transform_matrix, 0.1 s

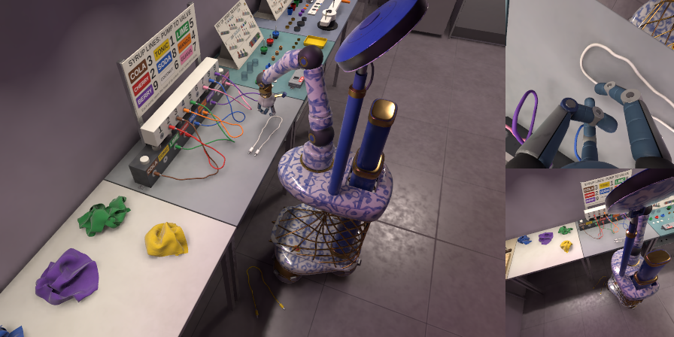R 388 -216 920, 0 -28 -96, 1 96 -28, 26, tips 0 28 102, 15 9 146, -15 8 147. Base. Camera -143 1226 2169, 27 -62 -74, -92 -39 -1
matrix: -1.000 0.007 -0.002 0.388 0.007 0.960 -0.280 -0.216 0.001 -0.280 -0.960 0.920; gripper: 0.026; thumb: 0.000 0.028 0.102; index: 0.015 0.009 0.146; middle: -0.015 0.008 0.147
base: 0.000 0.000 0.000

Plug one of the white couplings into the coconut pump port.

matrix: -0.957 0.275 -0.095 0.386 0.291 0.912 -0.289 -0.199 0.008 -0.304 -0.953 0.936; middle: -0.015 0.009 0.146
